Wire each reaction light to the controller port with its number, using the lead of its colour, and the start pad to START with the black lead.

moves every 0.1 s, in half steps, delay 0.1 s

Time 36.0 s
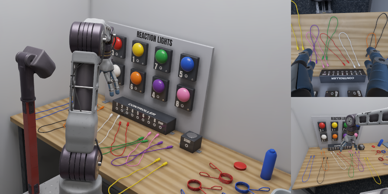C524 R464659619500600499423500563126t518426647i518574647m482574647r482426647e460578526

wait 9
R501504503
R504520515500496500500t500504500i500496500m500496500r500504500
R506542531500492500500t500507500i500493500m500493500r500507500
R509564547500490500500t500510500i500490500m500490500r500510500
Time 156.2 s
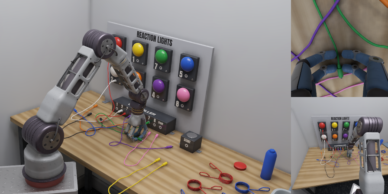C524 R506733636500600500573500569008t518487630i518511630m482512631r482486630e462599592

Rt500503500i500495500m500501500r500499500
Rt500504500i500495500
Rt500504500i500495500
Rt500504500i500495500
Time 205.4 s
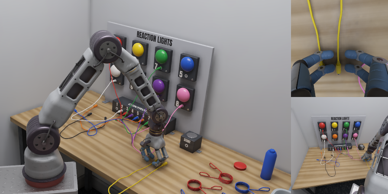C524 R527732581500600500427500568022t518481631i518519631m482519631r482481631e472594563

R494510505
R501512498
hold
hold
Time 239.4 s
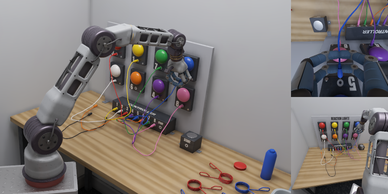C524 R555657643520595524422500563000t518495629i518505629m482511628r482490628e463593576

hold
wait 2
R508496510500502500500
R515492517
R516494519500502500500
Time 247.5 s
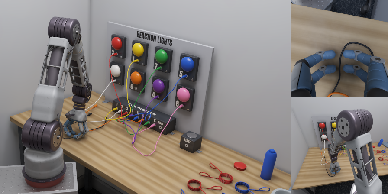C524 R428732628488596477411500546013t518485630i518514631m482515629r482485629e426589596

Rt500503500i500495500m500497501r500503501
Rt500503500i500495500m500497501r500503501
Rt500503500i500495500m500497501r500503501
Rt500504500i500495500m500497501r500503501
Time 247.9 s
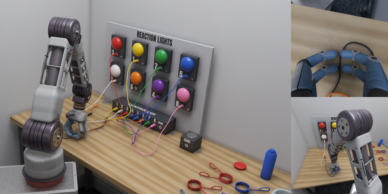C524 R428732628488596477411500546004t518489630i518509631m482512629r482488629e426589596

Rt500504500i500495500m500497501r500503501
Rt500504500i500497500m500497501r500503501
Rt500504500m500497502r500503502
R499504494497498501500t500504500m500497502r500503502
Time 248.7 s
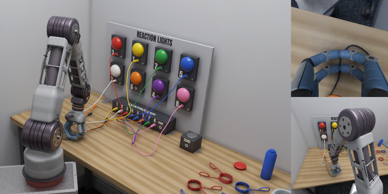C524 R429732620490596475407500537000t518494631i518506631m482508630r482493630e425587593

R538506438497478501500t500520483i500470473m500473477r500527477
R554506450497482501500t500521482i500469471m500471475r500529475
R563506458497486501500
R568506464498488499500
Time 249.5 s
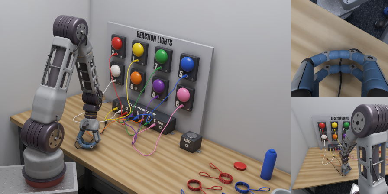C524 R452732603496597474401500514000t519496630i518505630m482508629r482494629e436585584

R566504458496488499500
R563504458497488498500
R561504454498488499500
R560504452498488499500
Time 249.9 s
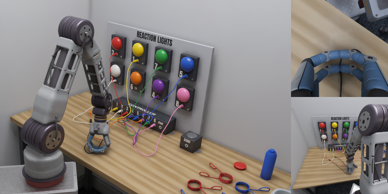C524 R465732594498596474400500506000t519496630i518505630m482508629r482494629e442585580

R557504449498488499500
R555504448498488499500
R555504445497488498500
R551504443497488498500
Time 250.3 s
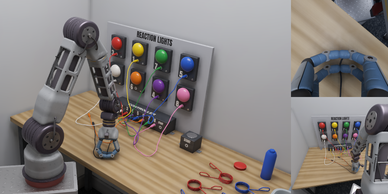C524 R477732584501596474400500497000t519496630i518505630m482508629r482494629e447585574

R550504442498488499500
R549504444498488499500
R542504449497488498500
R535504456496490499500
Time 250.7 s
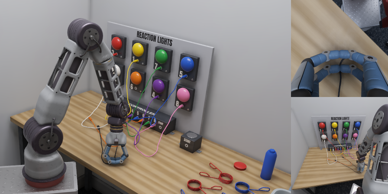C524 R486732573503596474401500489000t519496630i518505630m482508629r482494629e452585569

R521504473
hold
R502504497498500499500
hold
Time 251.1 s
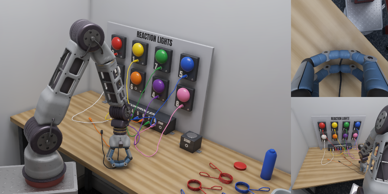C524 R489732570504596473401500486000t519496630i518505630m482508629r482494629e453585567

hold
hold
hold
hold
R510506478498498499500
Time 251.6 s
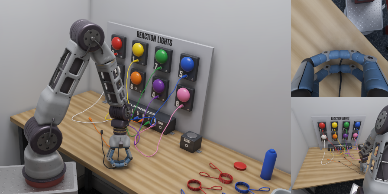C524 R489732570504596473401500486000t519496630i518505630m482508629r482494629e453585567

R522506457498496499500
R532506442498496499500
R536508437498494499500
R540508435497494501500
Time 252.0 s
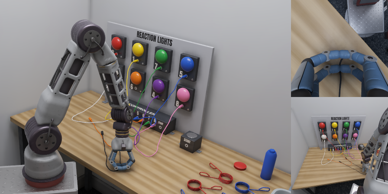C524 R494732562505596474401500483000t519496630i518505630m482508629r482494629e456585562

R541508433497494501500
R543508435497494498500
R541508436497494498500
R537508446496494499500
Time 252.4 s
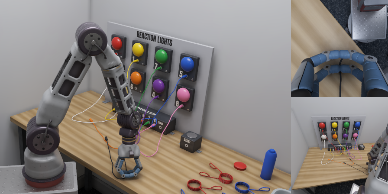C524 R501732551506597475402500479000t519496630i518505630m482508629r482494629e459586556

R531508456
R518508474
R508508488498498499500
hold
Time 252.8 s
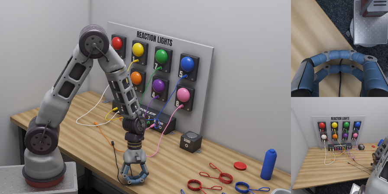C524 R507732543506596474403500476000t519496630i518505630m482508629r482494629e461587552

hold
hold
hold
hold
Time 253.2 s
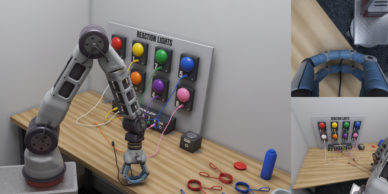C524 R507732543506597475403500476000t519496630i518505630m482508629r482494629e461587552

hold
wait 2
Rt500516487i500474478m500475481r500524481
Rt500502495i500491491m500490493r500508493
Rt500489501i500509499m500507500r500492500
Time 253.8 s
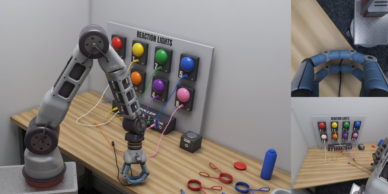C524 R507732543506597475403500476000t519495629i518504630m482508629r482494629e461587552

Rt500486501i500515500m500511502r500487502
Ri500514502m500514504r500485504
Rm500514505r500485505
Rm500513505r500487505
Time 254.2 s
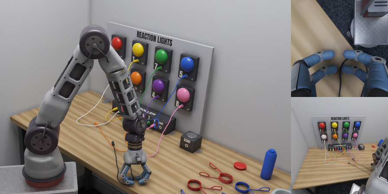C524 R507732542507596474403500476021t519481630i518518630m482515627r482484628e462587552

Rm500512505r500489504
Rm500511505r500490505
Rm500510505
Rm500509506r500492505
Rr500492506
R497492501m500509507
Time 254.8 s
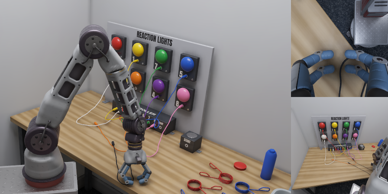C524 R507732542507596475403500476022t519481630i518519630m482519628r482480629e462587552

R494470508500502500500r500492506
R486454527504502501500r500495504
R476450552508502503500m500496498r500505498
R466464571511502502500m500492496r500507496
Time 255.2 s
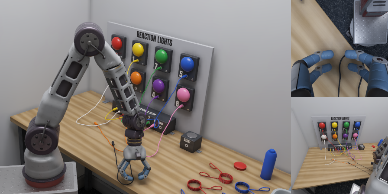C524 R505725546506597477403501477022t519481630i518519630m482528635r482473635e452583552

R461480585512502504500r500507496
R458488590512502504500
R458492590514504505500m500498499
R456492589515504503500
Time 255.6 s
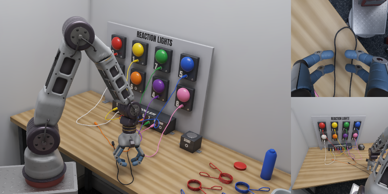C524 R497721564504599484402500478022t519481630i518519630m482520631r482480631e444580556

R458492590515502503500
R458496590515502503500
R462504588514502505500
R466516581512502504500
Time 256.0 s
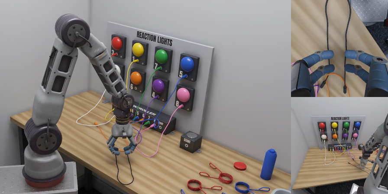C524 R488720583502600494402501480022t519481630i518519630m482519631r482481630e440580560

R471528574511502502500
R476532559
R483528542506502502500
R490518525
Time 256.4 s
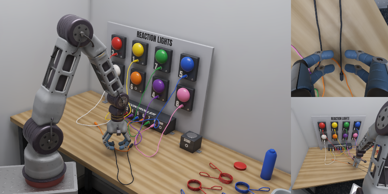C524 R483724596501600498402500481022t519481630i518519630m482519631r482481630e443582566

hold
hold
hold
R498502513494500498500
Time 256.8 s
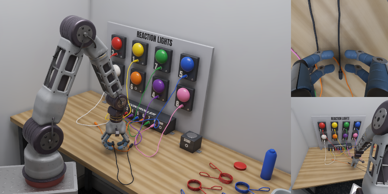C524 R482727599500600500402500482022t519481630i518519630m482519631r482481630e444583569

R493502527487498498500
R490502542480498498500
R490502549476498496500
R490508549476498493500
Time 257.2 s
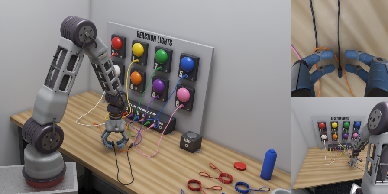C524 R481727605502599489402500481022t519481630i518519630m482519631r482481630e444585577

R490512542479498495500
R493518527487498498500
R496522512
R499516502498500499500
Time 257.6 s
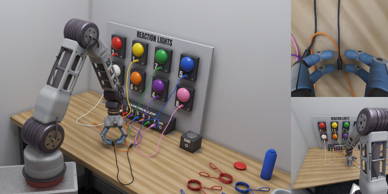C524 R479730612505597477402500479022t519481630i518519630m482519631r482481630e446589587

hold
R500502500
hold
hold
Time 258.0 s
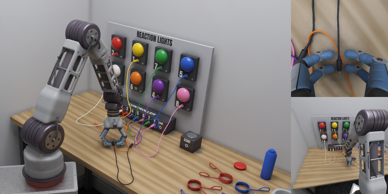C524 R479731612505597476402500480022t519481630i518519630m482519630r482481630e446590587

Rt500501500i500498500m500499501r500502500
Rt500504500i500495500m500496501r500505500
hold
Rt500504500i500495500m500495500r500505500
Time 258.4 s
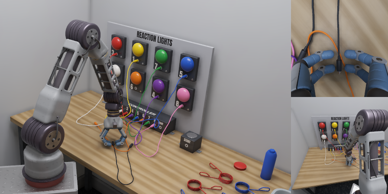C524 R479731612505597476402500479017t519483630i518516630m482518630r482483630e446590587

Rt500503500m500495500r500504500
Rt500503500
Rt500501499i500496498m500496499r500504498
Rt500507496i500487493m500488494r500513493
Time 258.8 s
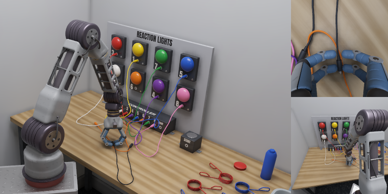C524 R479731612505597476402500480010t519487631i518513630m482514630r482487631e446590587

R501500503500502500500t500511492i500481488m500481488r500520487
R499500516500508500500t500510494m500481489r500519489
R496500531500516500500t500497503i500508504m500499501r500499501
R502500540500522500500t500496504i500508504r500498501
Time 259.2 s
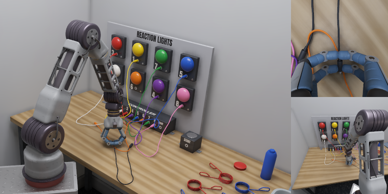C524 R479731614504597476401500483000t519492627i518504626m482512630r482489630e446591589

R508500542500526500500i500507504m500499501r500498501
R513502541500528500500
R516502537500528500500m500499501
R517502529500524500500r500501500
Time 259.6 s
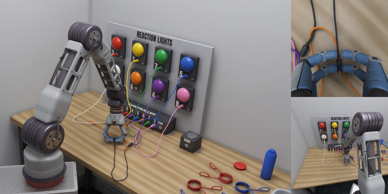C524 R480731623500597476400500502007t519488630i518511630m482512631r482487631e449594593

R514500519502516501500
R508502510500508500500r500502499
hold
R502502501500500500500
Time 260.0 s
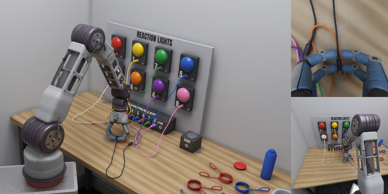C524 R482731626497597476401500512007t519488631i518511630m482512631r482487631e450595595

Rm500499500r500502499
Rr500503499
R500502500m500498500
Rt500498500i500503501m500501500r500500499
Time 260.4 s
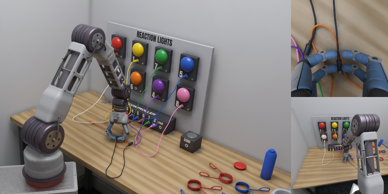C524 R483731626497597476401500512007t519488631i518511630m482513631r482488631e451595594

Rt500494500i500507501m500505500r500496500
Rt500493500i500507500m500508500r500493500
Rm500508500r500493500
Ri500503500m500507501r500496500
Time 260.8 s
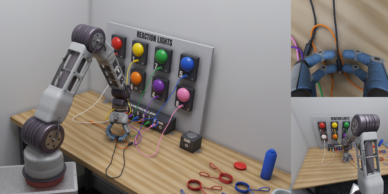C524 R483731626497597476401500512019t519482631i518517631m482516630r482483631e451595595

Rm500505501r500499500
R500500500503500499500m500504501
R499500494508500498500
R500502490517500497500
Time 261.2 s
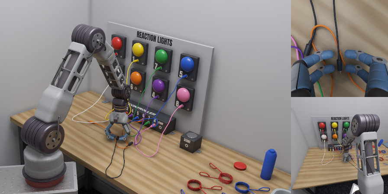C524 R483731626497597478401500512022t519481631i518519631m482521630r482481631e450594593

R497504486524500497500m500501501
R499506484528500498500m500499501
R497512486524500497500
R500514490517500497500m500498501
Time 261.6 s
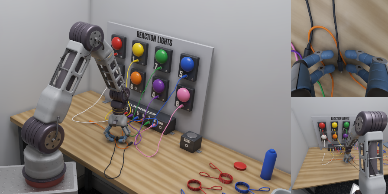C524 R482732624499600495401500512022t519481631i518519631m482521630r482481631e449590586

hold
R501508496
Rm500499503
hold
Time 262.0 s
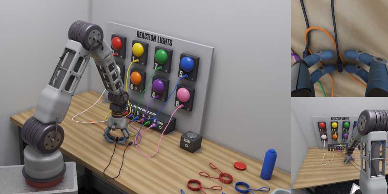C524 R482733624500600501401500512022t519481631i518519631m482520629r482481631e449590585

R499504497497500501500t500502500i500498500m500502502r500502500
R499496497484500501500t500502499i500496498m500498500r500504498
R501488498471500504500t500509495i500486493m500488495r500514493
R503488499465500505500t500515491i500478486m500478488r500522486
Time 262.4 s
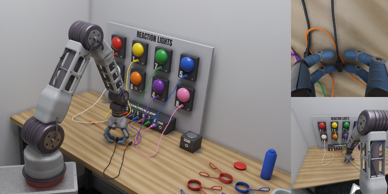C524 R482732623499600491401500512014t519484629i518514628m482517628r482486628e449591587

R508492498469500503500t500500501i500502502m500501502r500498502
R515498496480500501500t500494505m500505506r500491507
R518502495t500493505m500509507r500489507
R511508495m500508508
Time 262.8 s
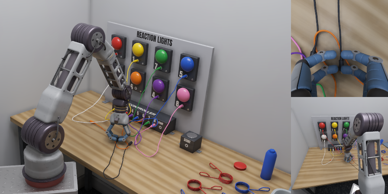C524 R484730622497597477401500512011t519486630i518513629m482511625r482486630e451594592

R502512497m500509507r500499500
R498516496m500510508
R498520496m500511509
Rm500512511
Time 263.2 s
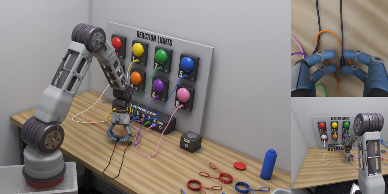C524 R485730622497597478401500512016t519484630i518516630m482511624r482484630e451594592

Rm500514513
Rm500515514
R499516497m500517515
R499516497m500518516
R498510496m500519516
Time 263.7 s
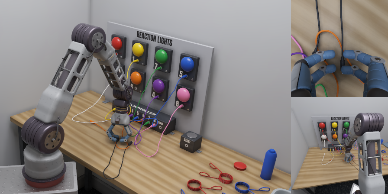C524 R485730622497598478401500512016t519484630i518516630m482511625r482484630e451594591

R497504493
R496500495m500518513
R495498497
R493498500m500501499
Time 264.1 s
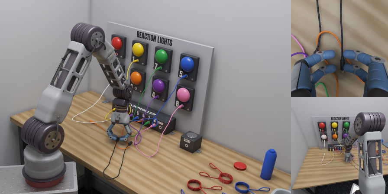C524 R484729622497597478401500512016t519484630i518516630m482523636r482484630e451593590

R492496504m500493494
R495500504m500489493
Rm500492495
hold
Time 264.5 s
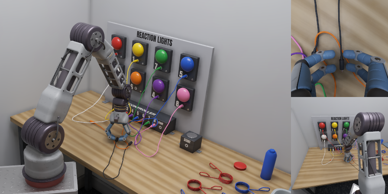C524 R483729622497597476401500512016t519484630i518516630m482519633r482484630e450593591

hold
R496502502
R493506503
R494512501
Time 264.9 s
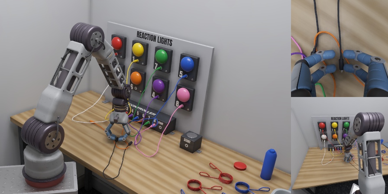C524 R482729622497597476401500512016t519484631i518516630m482517631r482484630e450593591

R497516501
R500516500
R500512500
hold
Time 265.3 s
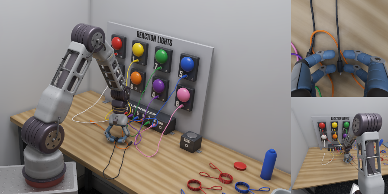C524 R482732622497597476401500512016t519484631i518516630m482517630r482484630e451594593

Rm500499501
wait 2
Rt500503500i500497500m500498501r500503500
Rt500505500i500495500m500496501r500505500
Rm500501501
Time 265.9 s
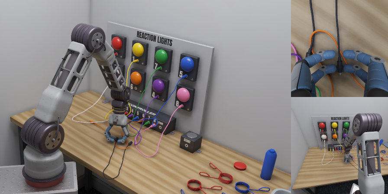C524 R482732622497597477401500512011t519487630i518513630m482516630r482486630e451594593

Rt500504497i500493496m500492497r500507496
R503506499t500511493i500483489m500481490r500517489
Rt500516489i500477482m500473483r500524482
Rt500512492i500483488m500476485r500521485
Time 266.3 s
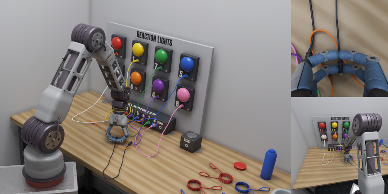C524 R482732622497597477401500512000t519493627i518505626m482514628r482491628e451594593

Rt500509496i500486492m500479489r500519489
R500498500t499506497i500488494m500482492r500516491
R501490498t500495504i500506504m500497503r500498503
R501480496t500495503m500497503r500498503
